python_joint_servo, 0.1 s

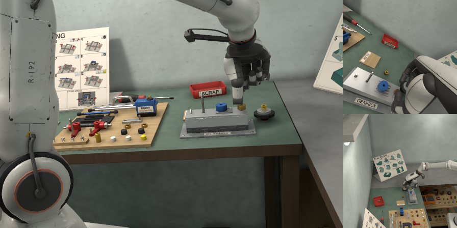R joints 40 7 107 25 49 -78, 564 -276 76, 2 0 -100, 100 4 2, 14, tips 25 42 155, 25 92 157, 9 62 104, -14 56 91, -31 56 82. Torso joints 409. Base. Camera -377 -433 400, 88 33 -34, 31 -94 -11
arm.servo_j([0.691, 0.127, 1.860, 0.433, 0.863, -1.362])
arm.gripper.move(0.014)
arm.move_thumb(0.025, 0.042, 0.155)
arm.move_index(0.025, 0.092, 0.157)
arm.move_middle(0.009, 0.062, 0.104)
arm.move_ring(-0.014, 0.056, 0.091)
arm.move_little(-0.031, 0.056, 0.082)
torso.move(0.409)
base.move(0.000, 0.000, 0.000)

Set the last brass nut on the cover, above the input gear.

arm.servo_j([0.615, 0.078, 1.916, 0.347, 0.693, -1.013])
arm.gripper.move(0.013)
arm.move_middle(0.009, 0.062, 0.105)
arm.move_ring(-0.014, 0.056, 0.093)
arm.move_little(-0.030, 0.056, 0.083)
